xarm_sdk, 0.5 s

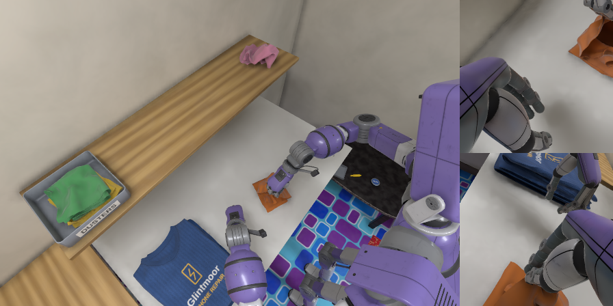R 426 -3 886, -6 -4 -100, 27 96 -6, 0, tips 16 44 124, 22 53 126, 3 48 126, -13 47 122. L 478 185 865, -4 -10 -99, -79 62 -3, 26, tips 15 -26 125, 21 -67 126, 4 -67 126, -13 -68 122. Base. Camera 305 451 1826, 36 -42 -83, -76 -65 0
right.set_servo_cartesian([426.1, -3.1, 885.8, -176.8, -2.8, 164.0])
right.set_gripper_position(0)
right.move_thumb(16.4, 44.2, 123.9)
right.move_index(21.8, 53.0, 126.3)
right.move_middle(3.4, 47.8, 125.7)
right.move_ring(-12.7, 47.0, 121.8)
left.set_servo_cartesian([478.4, 184.6, 864.9, -178.4, -6.2, -128.4])
left.set_gripper_position(233)
left.move_thumb(15.1, -25.8, 124.6)
left.move_index(21.4, -66.9, 125.6)
left.move_middle(4.1, -67.3, 125.5)
left.move_ring(-13.0, -67.7, 121.7)
base.move(0.0, 0.0, 0.0)

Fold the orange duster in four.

right.set_servo_cartesian([410.5, -59.2, 916.7, -179.8, -3.2, 163.3])
right.move_thumb(21.3, 84.8, 97.9)
right.move_index(18.7, 25.9, 111.9)
right.move_middle(5.9, 33.6, 117.1)
left.set_gripper_position(232)
left.move_thumb(15.0, -25.9, 124.6)
left.move_index(21.5, -66.2, 125.6)
left.move_middle(4.1, -67.8, 125.5)
base.move(0.1, -0.1, 0.0)
